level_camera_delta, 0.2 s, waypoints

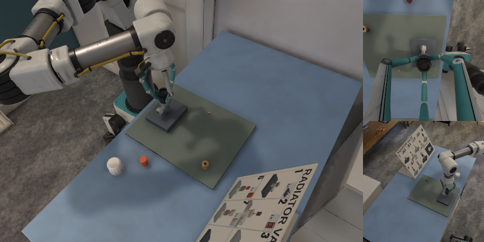R -87 661 587, 0 100 0, -42 0 91, 32, tips 0 -22 199, 22 10 199, -17 14 199. Base. Camera 779, -4 81 59, 100 5 0

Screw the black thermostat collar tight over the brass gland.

R498499500500516500485t500528490i463485485m529475485 B500500500
